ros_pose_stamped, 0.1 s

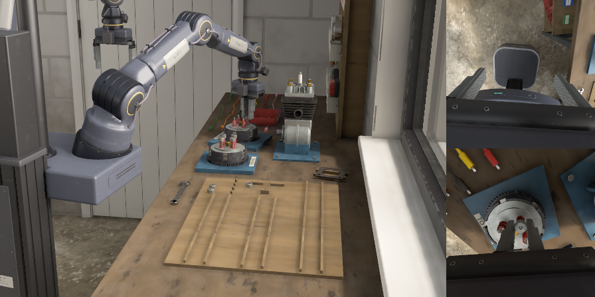R 629 -392 97, 0 0 -100, -34 -94 0, 18. L 377 -20 291, 0 0 -100, 0 -100 0, 110. Base. Camera -1390 -1011 668, 90 31 -31, 33 -94 0
right_pose: {position: {x: 0.6294, y: -0.3920, z: 0.0973}, orientation: {x: 0.985, y: -0.170, z: 0.000, w: 0.000}}
right_gripper: {position: 0.0179}
left_pose: {position: {x: 0.3772, y: -0.0201, z: 0.2911}, orientation: {x: -1.000, y: 0.000, z: 0.001, w: 0.001}}
left_gripper: {position: 0.1100}
base: {forward: 0.0000, left: 0.0000, turn_left: 0.000}

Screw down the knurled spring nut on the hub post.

right_pose: {position: {x: 0.6294, y: -0.3920, z: 0.0973}, orientation: {x: 0.923, y: -0.384, z: -0.001, w: 0.000}}
right_gripper: {position: 0.0000}
left_pose: {position: {x: 0.3772, y: -0.0200, z: 0.2911}, orientation: {x: -1.000, y: 0.000, z: 0.000, w: 0.000}}
base: {forward: -0.0001, left: -0.0001, turn_left: 0.000}
